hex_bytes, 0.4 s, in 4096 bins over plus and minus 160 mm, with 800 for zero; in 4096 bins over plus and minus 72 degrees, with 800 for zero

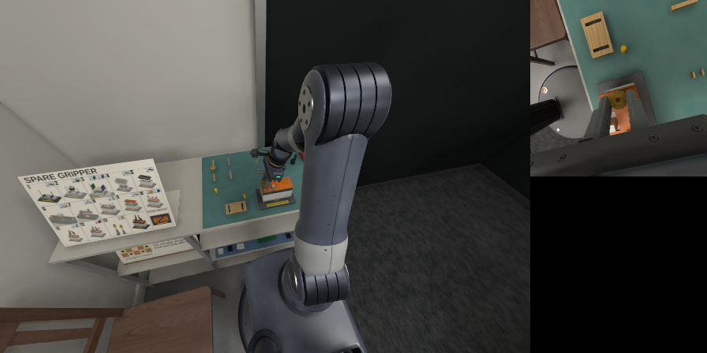R 6 594 435, -30 95 -6, -21 -1 98, 24. Base. Head -13 52. Camera 732, 1 79 62, 100 -1 0

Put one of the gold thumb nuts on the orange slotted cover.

7E680084D800800800FF1800800800800800
